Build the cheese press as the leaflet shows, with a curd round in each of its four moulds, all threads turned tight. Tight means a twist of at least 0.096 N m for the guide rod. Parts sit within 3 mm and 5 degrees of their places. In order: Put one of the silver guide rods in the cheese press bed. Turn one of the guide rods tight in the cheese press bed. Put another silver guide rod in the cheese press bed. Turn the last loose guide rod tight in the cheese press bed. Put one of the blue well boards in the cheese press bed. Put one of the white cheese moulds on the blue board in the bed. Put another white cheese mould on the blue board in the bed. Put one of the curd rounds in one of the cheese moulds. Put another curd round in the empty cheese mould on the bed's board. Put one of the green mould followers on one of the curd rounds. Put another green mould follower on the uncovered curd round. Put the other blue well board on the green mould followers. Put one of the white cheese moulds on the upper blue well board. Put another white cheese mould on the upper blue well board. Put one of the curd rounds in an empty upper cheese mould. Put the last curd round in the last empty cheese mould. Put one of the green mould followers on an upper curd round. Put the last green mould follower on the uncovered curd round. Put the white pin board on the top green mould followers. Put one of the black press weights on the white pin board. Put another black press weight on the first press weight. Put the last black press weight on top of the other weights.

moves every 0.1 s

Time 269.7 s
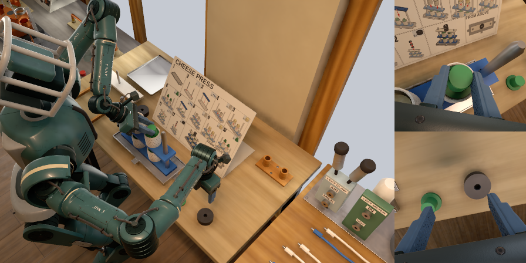C551 R509771399500600500570500429073e469709335 L464753453570571510514499401030e428671508

hold
L499501500
hold
hold
R489506504500502500478 L500500500501500500517
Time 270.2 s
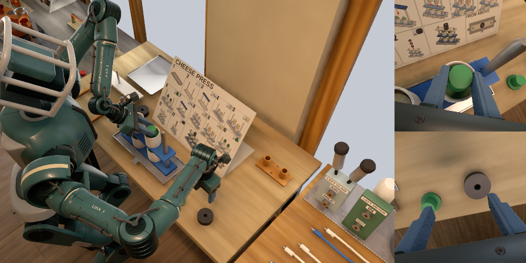C551 R508771399500600500570500428073e469709335 L464754453570571510514500401030e428671508

R477513509500505500500
R466519513500508500500
R461522516500509500500
R463522515500509500500
R471518511500507500500 L501498500
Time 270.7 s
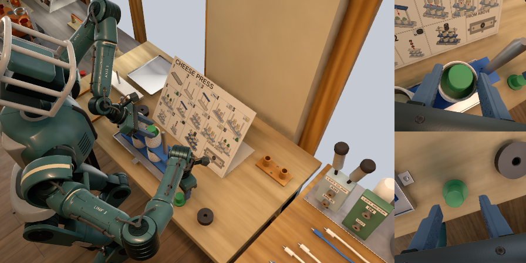C551 R490782407500600500558500419051e470712335 L464754453570571510514500401047e428671507

R484509506 L500489500
R494503502500501501500 L499480502499500501500
L498481511499500503500
L497487522499499505500e479498531
L493497536499499508500e475505543
